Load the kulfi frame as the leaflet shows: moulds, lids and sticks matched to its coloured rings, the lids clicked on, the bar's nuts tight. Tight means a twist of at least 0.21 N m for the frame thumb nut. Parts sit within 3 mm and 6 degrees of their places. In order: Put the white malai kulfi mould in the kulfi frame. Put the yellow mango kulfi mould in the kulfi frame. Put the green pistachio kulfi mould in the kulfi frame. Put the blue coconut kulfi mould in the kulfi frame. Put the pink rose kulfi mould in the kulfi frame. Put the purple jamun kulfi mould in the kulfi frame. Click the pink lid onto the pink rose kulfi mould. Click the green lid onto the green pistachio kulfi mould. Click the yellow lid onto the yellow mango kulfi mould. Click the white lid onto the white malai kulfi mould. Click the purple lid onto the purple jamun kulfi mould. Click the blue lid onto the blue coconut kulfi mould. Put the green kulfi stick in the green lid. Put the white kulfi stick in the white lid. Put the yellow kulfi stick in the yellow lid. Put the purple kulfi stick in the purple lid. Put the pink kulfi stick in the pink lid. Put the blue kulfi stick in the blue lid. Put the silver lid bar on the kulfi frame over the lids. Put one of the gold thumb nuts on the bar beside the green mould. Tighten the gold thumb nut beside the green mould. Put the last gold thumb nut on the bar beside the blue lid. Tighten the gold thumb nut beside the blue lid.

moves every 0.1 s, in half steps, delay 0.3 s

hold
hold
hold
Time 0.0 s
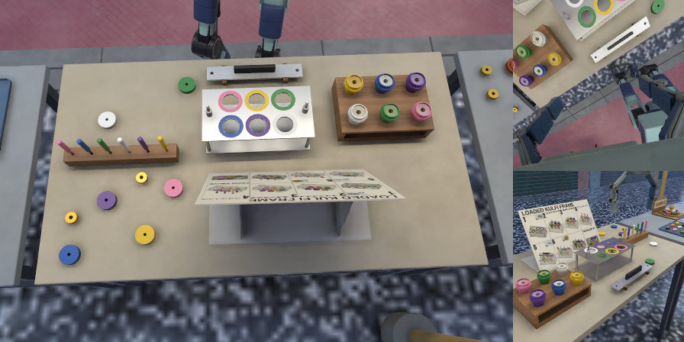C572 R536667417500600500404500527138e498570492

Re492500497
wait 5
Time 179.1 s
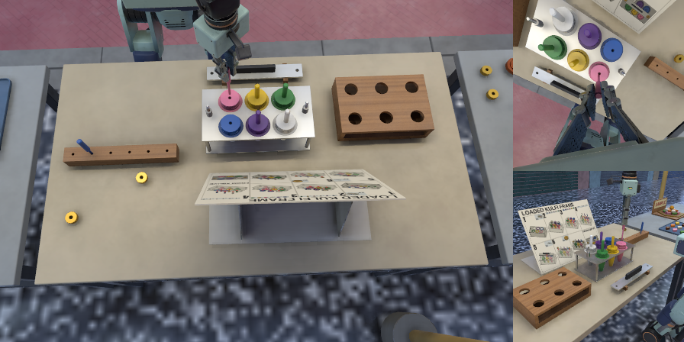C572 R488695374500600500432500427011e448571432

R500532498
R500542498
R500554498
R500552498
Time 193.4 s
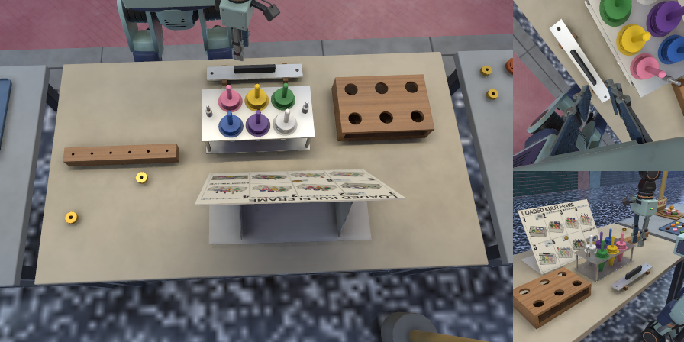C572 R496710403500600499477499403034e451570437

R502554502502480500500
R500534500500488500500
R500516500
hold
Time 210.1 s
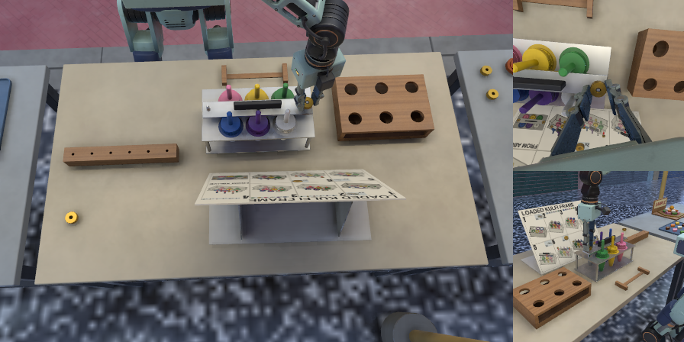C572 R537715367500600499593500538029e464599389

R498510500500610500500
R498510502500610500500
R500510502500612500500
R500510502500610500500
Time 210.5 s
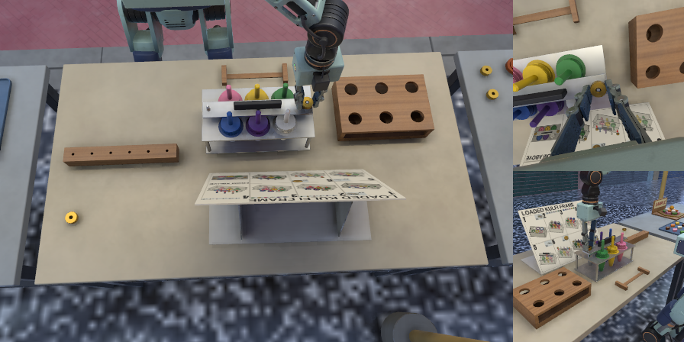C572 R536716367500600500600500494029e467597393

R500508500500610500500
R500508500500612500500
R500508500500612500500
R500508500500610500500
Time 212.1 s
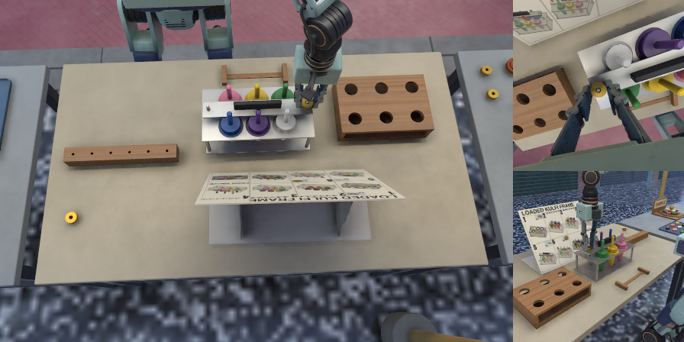C572 R536716367500600500401500514029e486591414

R498508500500610502500
R498508500500610502500
R498508500500614502500
R498508502500604502500
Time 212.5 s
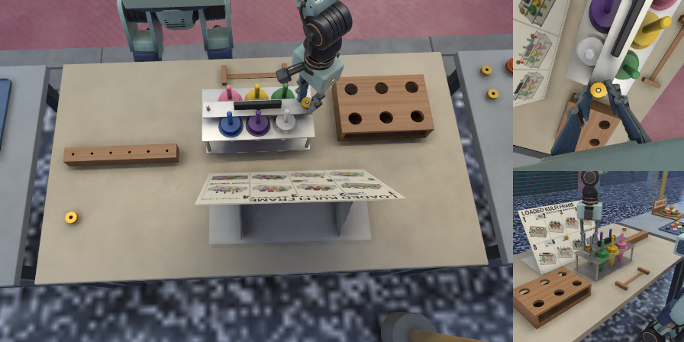C572 R537716367500600500443500582029e491591419

R498508502500566502500
hold
hold
hold
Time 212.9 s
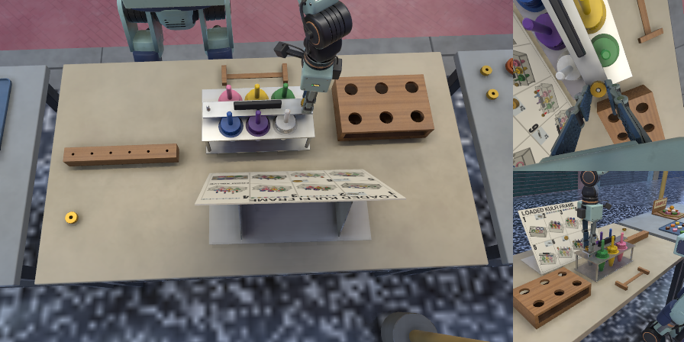C572 R537716366500600500526500597029e496593425

R498508502500502500515
R498508502500502500511
hold
hold
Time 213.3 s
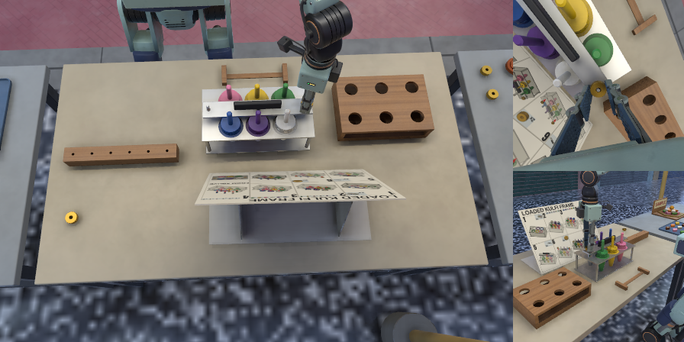C572 R537716366500600499530500596029e497593425

R500500500500474500500
R500500498500430500500
R500500498500400500500
R500498500500390500500
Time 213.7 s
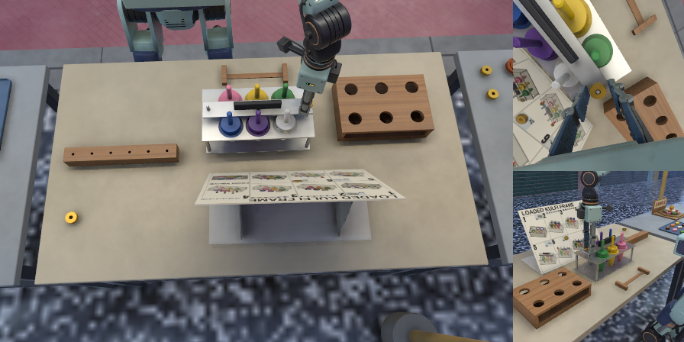C572 R536717367500600500528500596040e497593425

R500498500500388500500
R500500500500390500500
R500500500500390500500
R500500500500392500500
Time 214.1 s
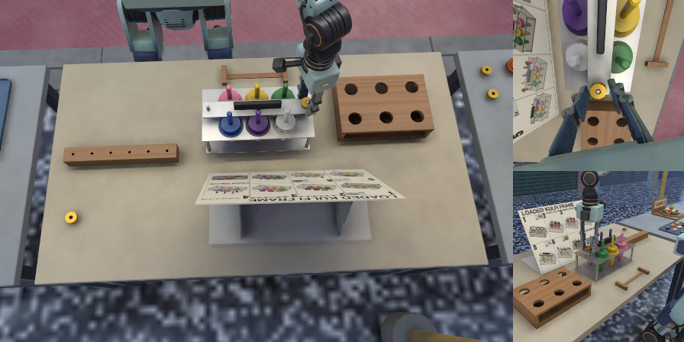C572 R536717367500600500456500590040e493592421

R500500500500390500500
R500500500502390500500
R500500500502392502500
R500500498500390500500
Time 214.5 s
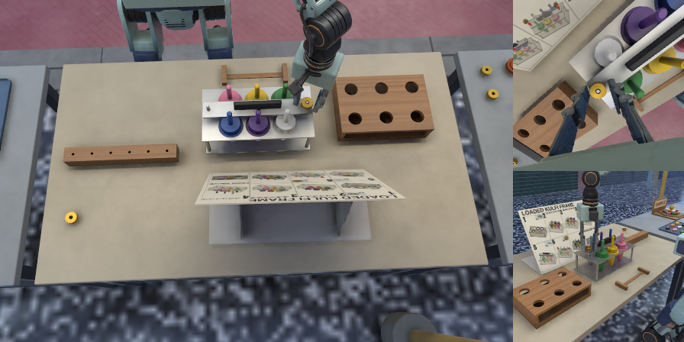C572 R536717367500600499404500527040e487591416

R500500500500390500500
R500500500500390500500
R500500500500390500500
R500502500500390500500
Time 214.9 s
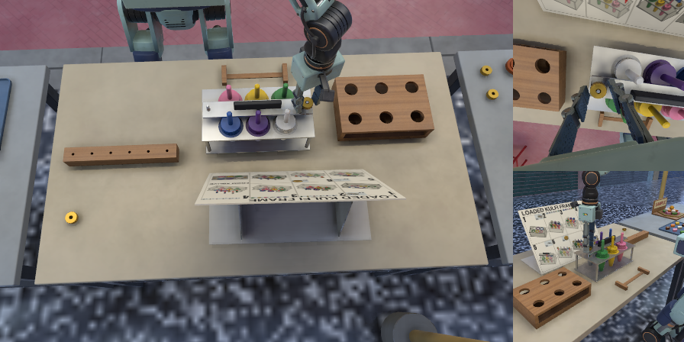C572 R536717367500600500415500447040e483591410

R500502500502390502500
R500500500502392502500
R500500500500392500500
R498500500500390500500
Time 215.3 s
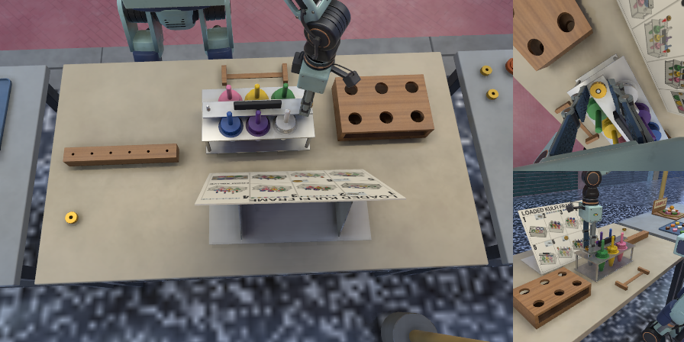C572 R536717367500600500483500401040e478592405

R500500500500392500500
R502500500500392500500
R500500500502392500500
R500500500502390502500
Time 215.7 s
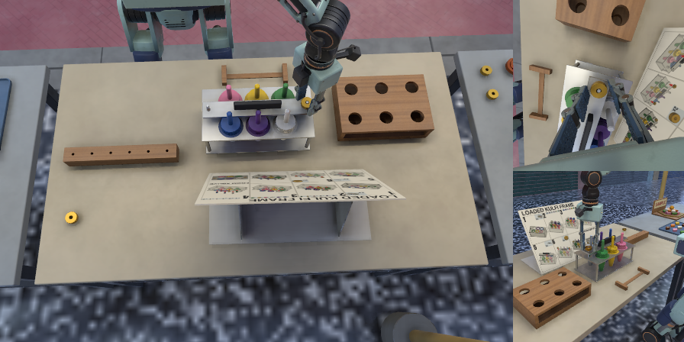C572 R536717367500600500562500421040e473594399

R500500498500404500500
R500502500500430500500
R500500500500458500500
R500500500
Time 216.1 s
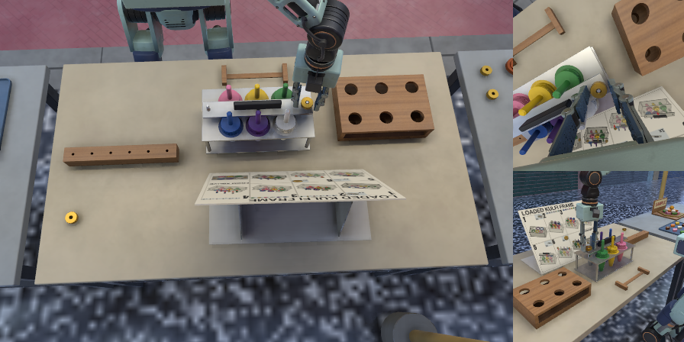C572 R536717367500600500600500490040e468597393

R500500502500498500500
hold
R500500500500500500481
hold
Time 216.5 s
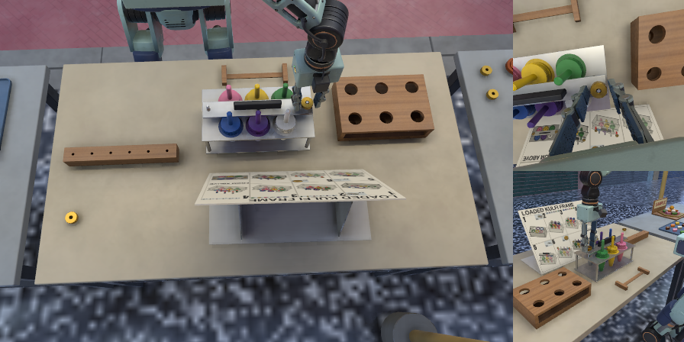C572 R536717367500600500599500517040e466599391

hold
hold
hold
R500500500500500500492
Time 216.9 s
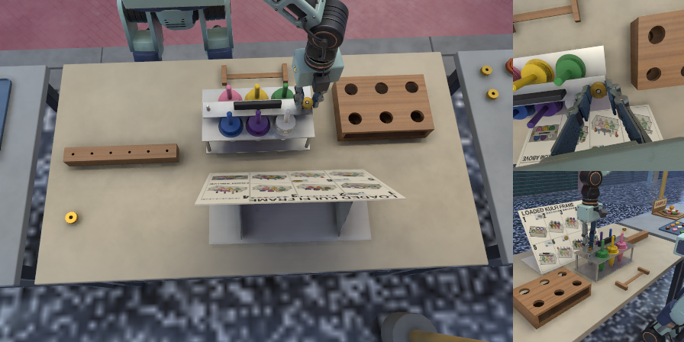C572 R536717367500600500599500517029e466599391

R500500500500524500500
R500500500500568500500
R500500500500596500500
R498500500500604500500
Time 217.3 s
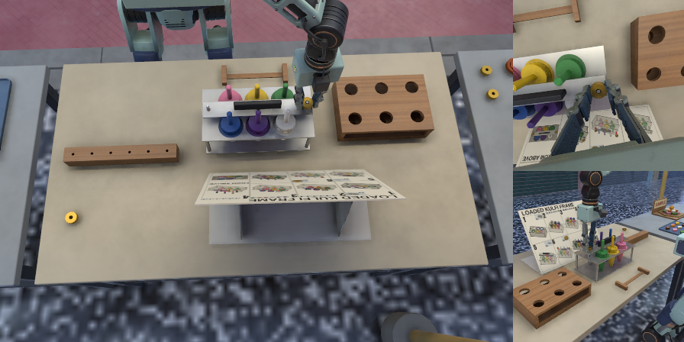C572 R536717367500600500599500514028e466599391

R498500500498604500500
R498500500498604500500
R498500500500604500500
R498500500500604500500
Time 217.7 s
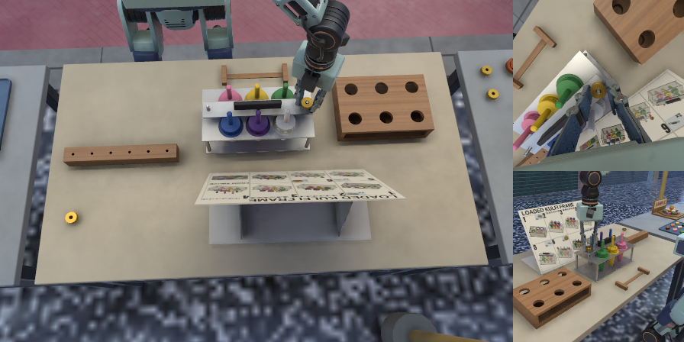C572 R536717367500600500584500446028e469596395

R498500500498604500500
R498500500498606500500
R498500500498608500500
R498500500498602500500
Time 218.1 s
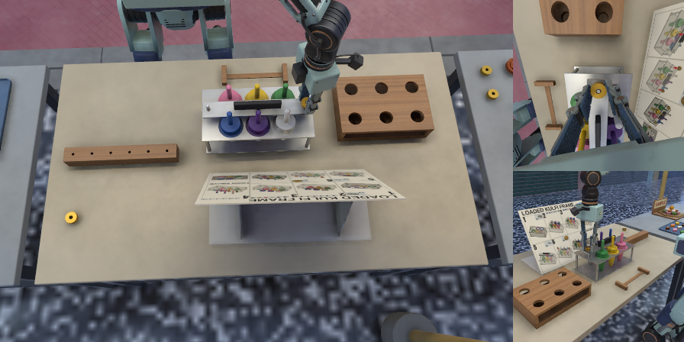C572 R536717367500600500522500402028e474593400

R498500500500604500500
R498500500500606500500
R498500500500606502500
R498500500500606502500
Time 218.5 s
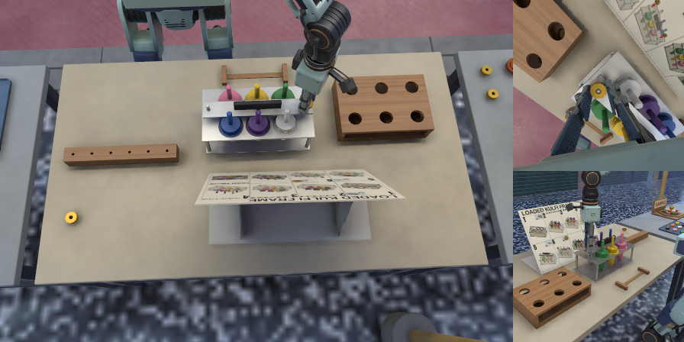C572 R536717367500600500445500416028e479592406

R498500500498604500500
R498500502498606500500
R498500500500604502500
R498500500500604502500
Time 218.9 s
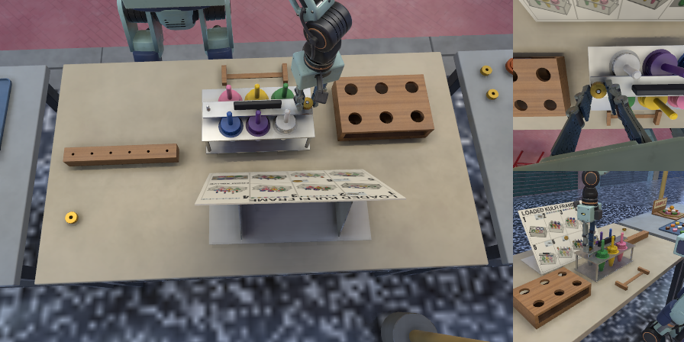C572 R536717367500600500402500482028e484591411

R498500502500604500500
R498500502500604500500
R498500502500606502500
R498500502500606502500
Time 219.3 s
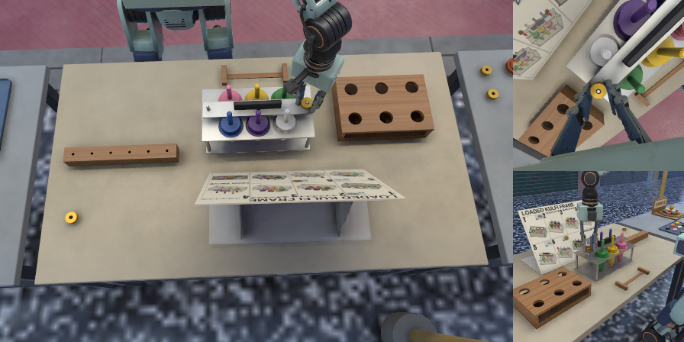C572 R536717367500600500418500557028e488591416

R498500502500604502500
R498500502500604502500
R498500502500582502500
R498500502500538502500
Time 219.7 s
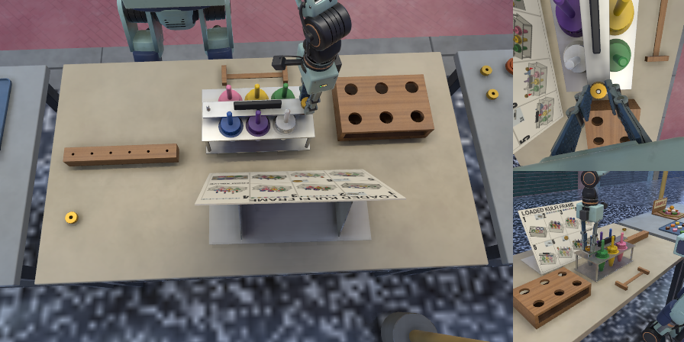C572 R536717367500600500483500599028e493592421

hold
hold
R498500502500498500514
R498500502500498500511
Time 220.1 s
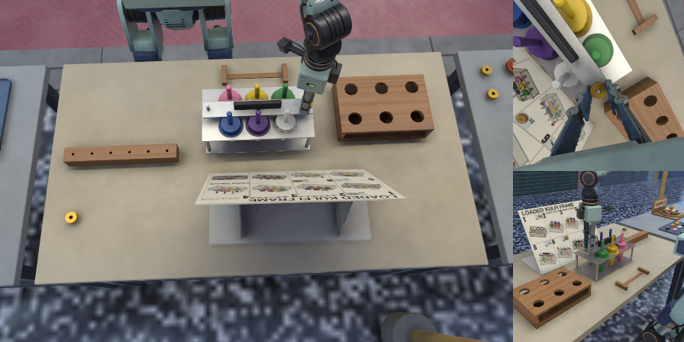C572 R536717367500600499531501595028e497593425

hold
R502500500
R502500500500492500500
R500500500500454500500
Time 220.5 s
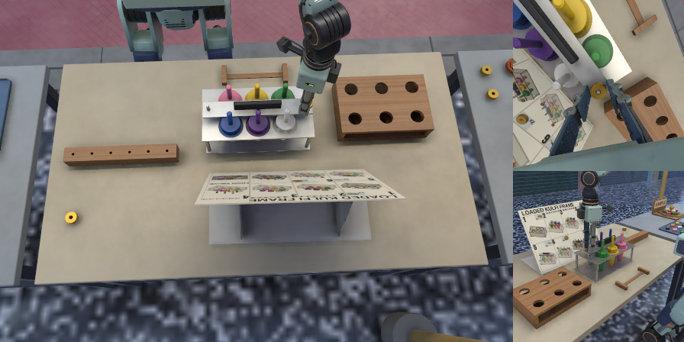C572 R536717367500600499530501595040e497593425

R500500498500412500500
R500500498500392500500
R500500500500388500500
R500498502500390500500
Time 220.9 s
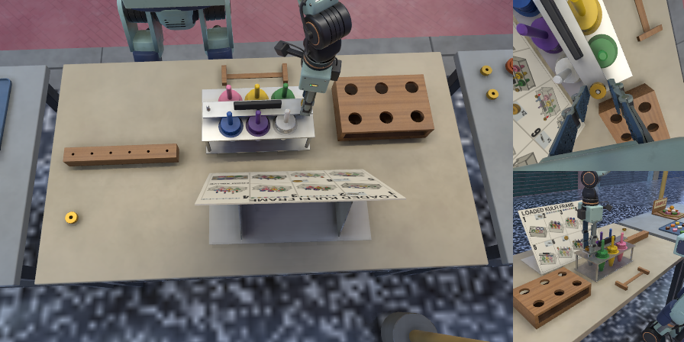C572 R536717367500600499507501600039e496593424

R500498500502390500500
R500500498502390500500
R500500498500390500500
R500500500500390500500
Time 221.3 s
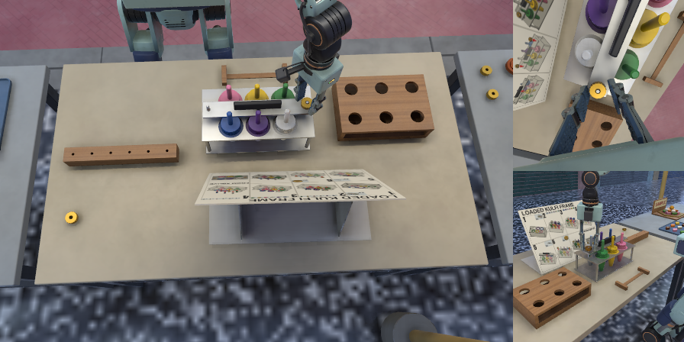C572 R536717367500600500423500564039e489591417

R500500502500388500500
R500500500500390500500
R500500500500390500500
R500500500500392500500
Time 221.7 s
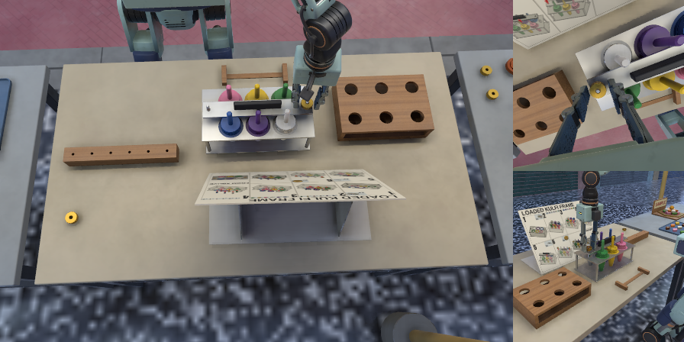C572 R536717367500600500400500497039e486591413

R500500500500390500500
R500500500502390502500
R500500500502390502500
R500500500500392500500
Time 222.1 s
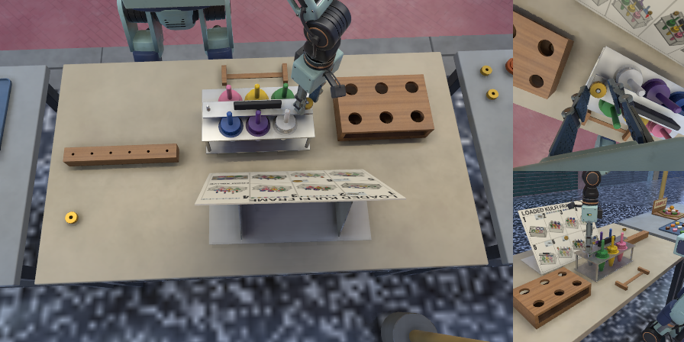C572 R536717367500600499435500424039e481591408

R500500500500388500500
R500500500500392500500
R500502498500392500500
R500502500502390500500
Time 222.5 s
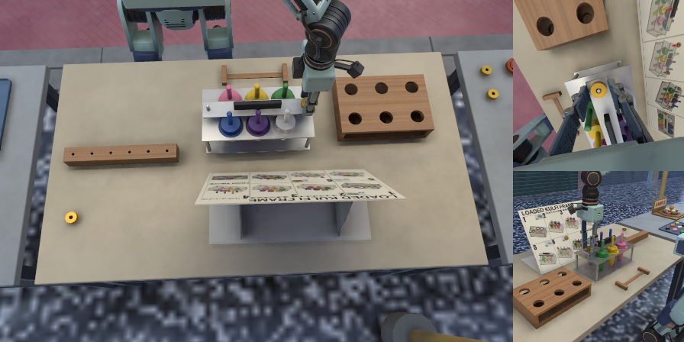C572 R536717367500600500514500401039e476593402

R500500500502388502500
R500500500500390500500
R500500500500396500500
R500500500500418500500
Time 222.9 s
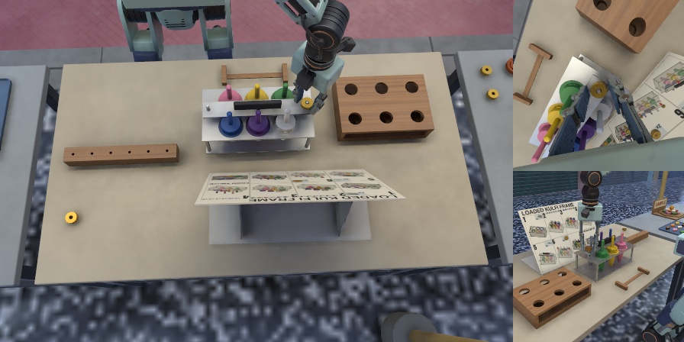C572 R536717367500600500583500444039e471595397

R502500500500446500500
R500500500500472500500
hold
hold
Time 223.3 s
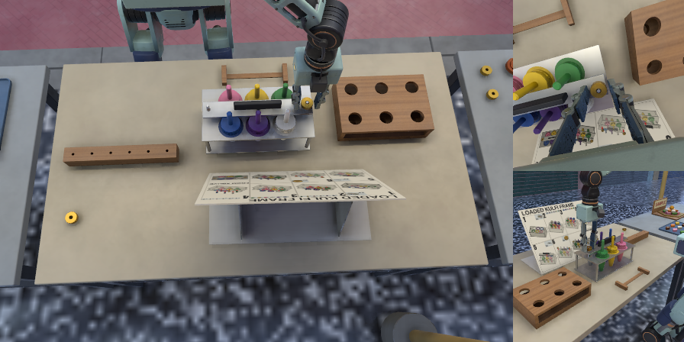C572 R536717367500600500600500509039e466598391

R500500500500502500481
hold
hold
hold
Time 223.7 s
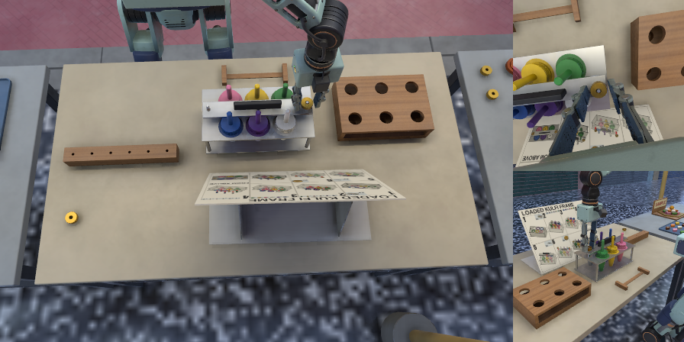C572 R536717367500600500599500517039e465599390

hold
hold
R500500500500508500500
R500500500500544500500
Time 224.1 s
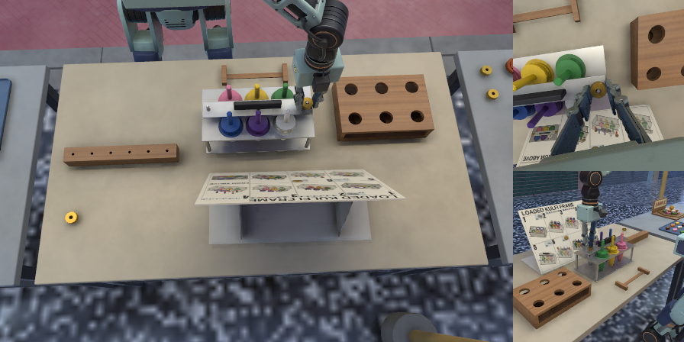C572 R536717367500600500599500517028e466599390

R500500500500584500500
R498500500500602500500
R500500500500604500500
R500500500498604500500
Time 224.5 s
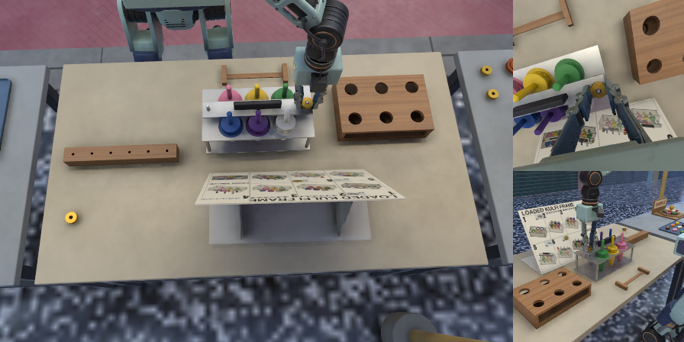C572 R536717367500600500600500493028e466598391

R500500500498604500500
R500500500500604500500
R500500500500606500500
R500500500498604500500
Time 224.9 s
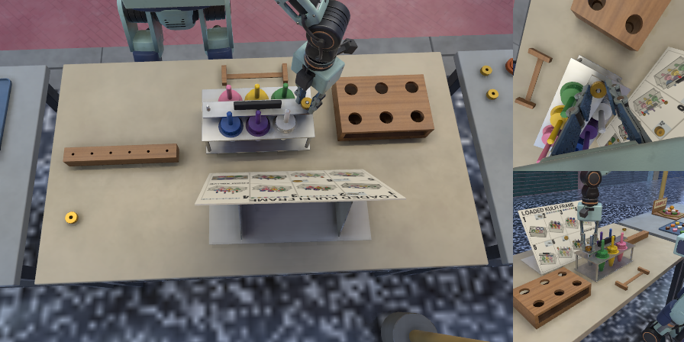C572 R536717367500600500566500425028e471595397

R500500500498604500500
R500500500498604500500
R500500500498604500500
R500500500498604500500
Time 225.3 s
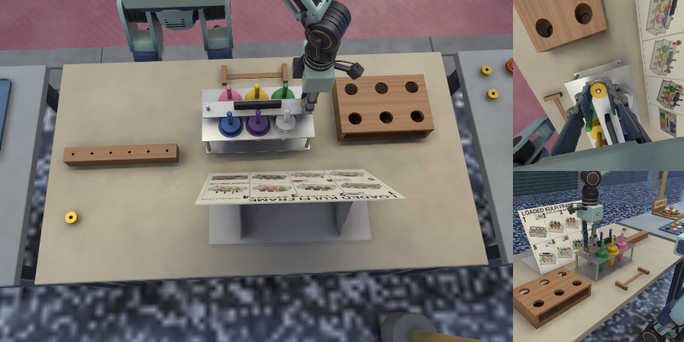C572 R536717367500600500491500400028e476593402

R500500500500604500500
R500500500500606500500
R500500500498606500500
R500500500498604500500
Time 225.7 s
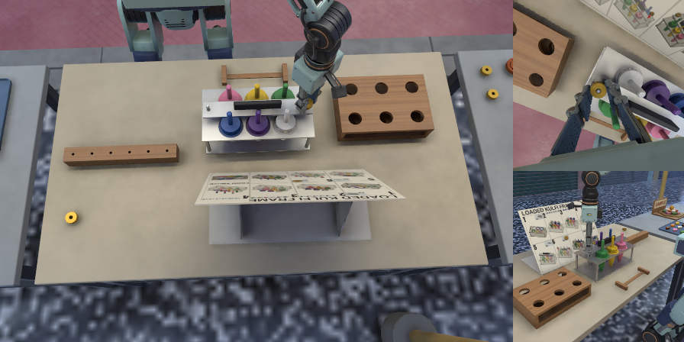C572 R536717367500600500423500436028e481591408

R498500500500602500500
R498500500500606500500
R498500500500606502500
R498500500500604502500
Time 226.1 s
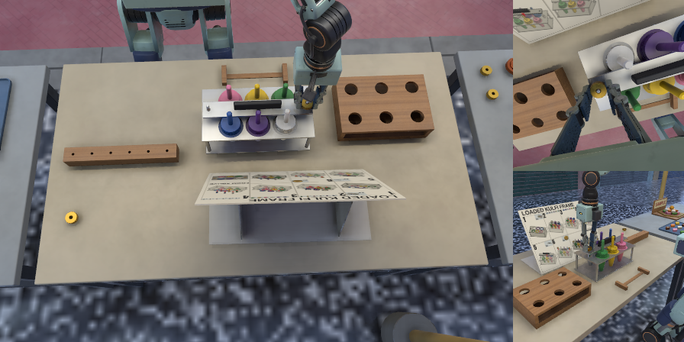C572 R536717367500600500401500510028e485591413

R498500500500604500500
R498500500500604502500
R498500502500604502500
R498500502498602502500
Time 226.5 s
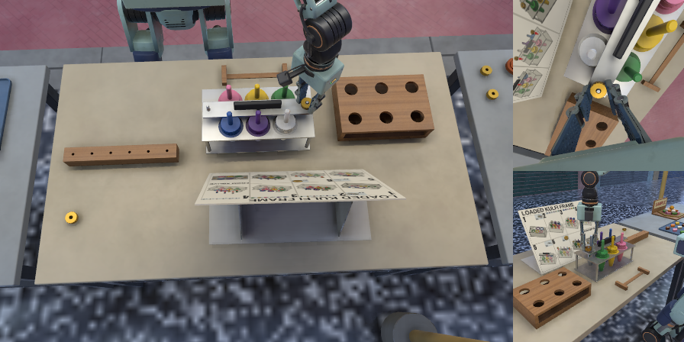C572 R537717367500600500439500579028e490591418

R498500502500598502500
R498500502500560502500
hold
R498500502500502500500
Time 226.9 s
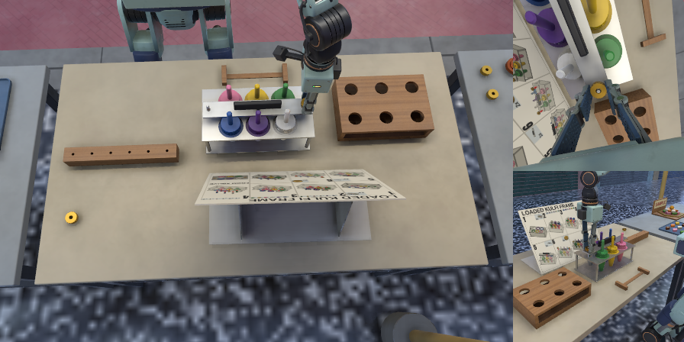C572 R537717367500600500512500599028e495593423

hold
hold
R498500502500498502514
R498500502500498502512
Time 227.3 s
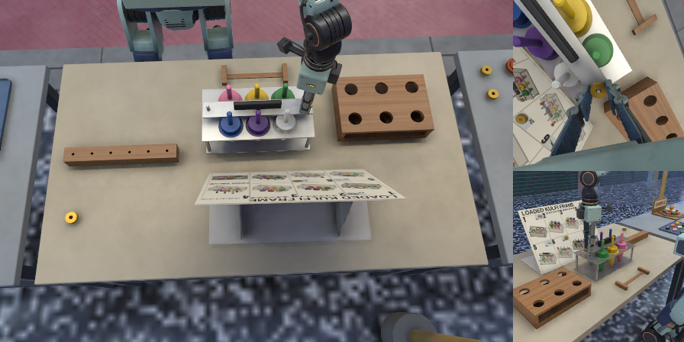C572 R536717367500600500530500595028e497593425

hold
hold
R502500498500492500500
R500500500500454500500
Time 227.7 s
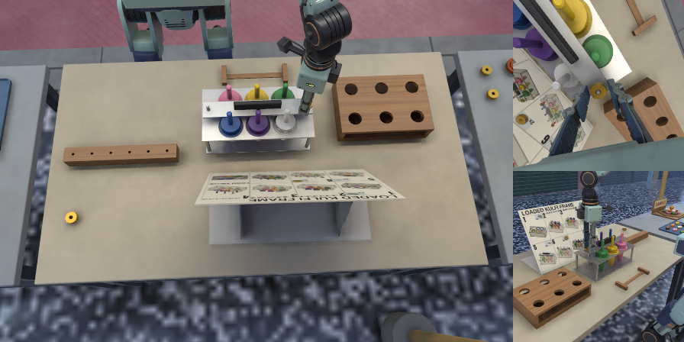C572 R536717367499600500530500595040e497593425

R500500500500412500500
R500498500500392498500
R500498500500390498500
R500500500500392500500
